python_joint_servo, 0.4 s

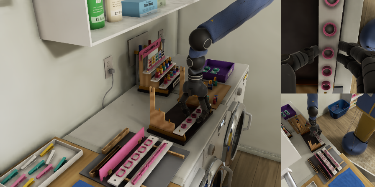R joints 106 30 -124 97 -62 12 -21, 794 -185 60, -3 1 -100, -100 7 3, 35, tips 0 -30 176, 15 28 178, -15 28 178. Torso joints 737. Camera 431 815 720, 48 -75 -46, -85 -53 -4
arm.servo_j([1.845, 0.525, -2.171, 1.693, -1.091, 0.207, -0.360])
arm.gripper.move(0.035)
arm.move_thumb(0.000, -0.030, 0.176)
arm.move_index(0.015, 0.028, 0.178)
arm.move_middle(-0.015, 0.028, 0.178)
torso.move(0.737)

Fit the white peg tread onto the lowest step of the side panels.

arm.servo_j([1.848, 0.525, -2.169, 1.696, -1.096, 0.210, -0.357])
arm.gripper.move(0.022)
arm.move_thumb(0.000, -0.027, 0.175)
arm.move_index(0.015, 0.026, 0.177)
arm.move_middle(-0.015, 0.026, 0.177)
